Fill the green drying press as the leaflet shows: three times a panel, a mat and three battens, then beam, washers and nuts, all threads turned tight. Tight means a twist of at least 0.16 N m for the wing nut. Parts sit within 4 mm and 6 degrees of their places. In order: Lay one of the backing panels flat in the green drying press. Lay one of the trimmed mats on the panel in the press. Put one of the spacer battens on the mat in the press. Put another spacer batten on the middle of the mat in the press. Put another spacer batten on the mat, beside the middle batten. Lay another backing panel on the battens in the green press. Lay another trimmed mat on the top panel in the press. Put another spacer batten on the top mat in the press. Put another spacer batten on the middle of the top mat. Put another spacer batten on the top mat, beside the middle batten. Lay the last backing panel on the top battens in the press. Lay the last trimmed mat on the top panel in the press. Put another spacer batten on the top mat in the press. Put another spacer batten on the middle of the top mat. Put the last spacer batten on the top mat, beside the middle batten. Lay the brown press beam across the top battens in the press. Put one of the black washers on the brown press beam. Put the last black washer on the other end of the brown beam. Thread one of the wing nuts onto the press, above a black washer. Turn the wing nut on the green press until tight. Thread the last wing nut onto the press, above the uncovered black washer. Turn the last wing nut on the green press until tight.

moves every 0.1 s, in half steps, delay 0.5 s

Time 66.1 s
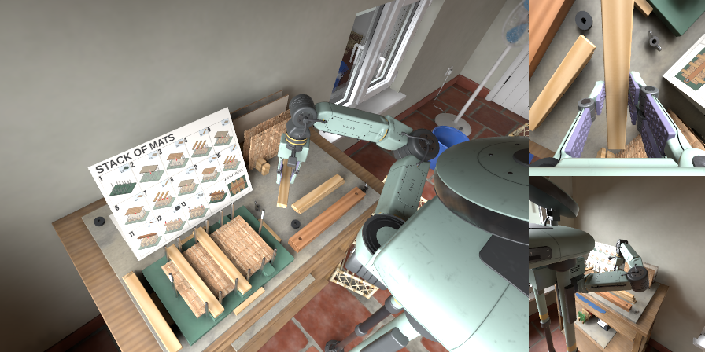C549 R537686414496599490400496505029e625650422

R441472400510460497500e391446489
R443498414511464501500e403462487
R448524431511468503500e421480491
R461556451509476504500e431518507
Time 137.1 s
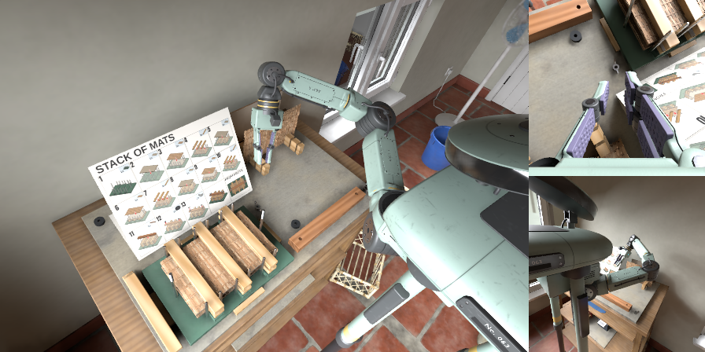C549 R526677433498586449403486481021e613652454

B510473466
B508480474
B505487483
B502494492
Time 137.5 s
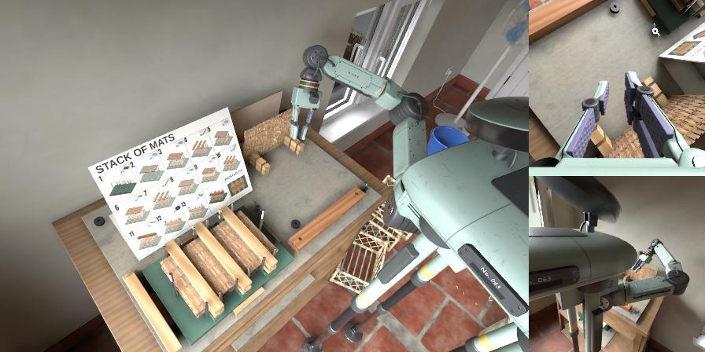C549 R559677464490586450401486497021e645652470

hold
hold
hold
hold
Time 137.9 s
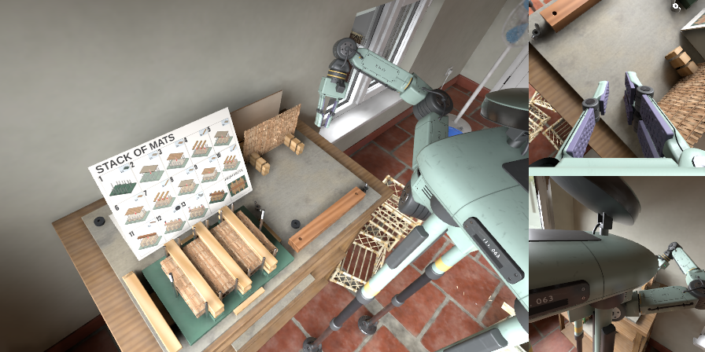C549 R575677476486586450401486504021e664652476

hold
hold
R494502508492502500500
R491502519484506500500
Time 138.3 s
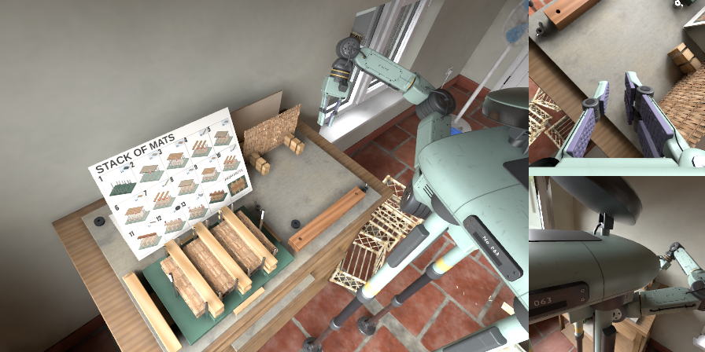C549 R575677476486586451401486504021e664652476

R494504537468512503500
R495504549456518506500
R490506563451524510500
R482508571451528511500
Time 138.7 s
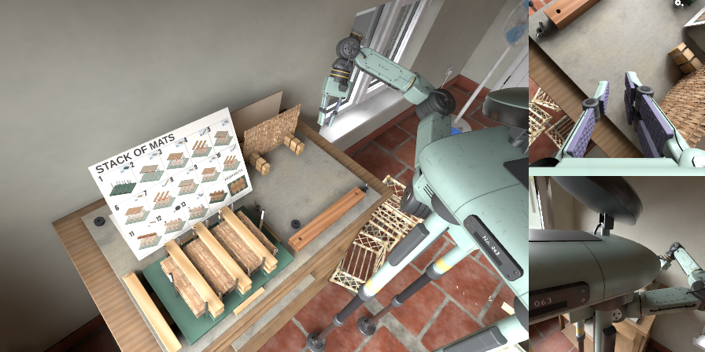C549 R575677476486585449401486505021e663653477

R472512578456530512500
R462514581458534514500e463546510
R454514581459540516500
R446516581461542515500
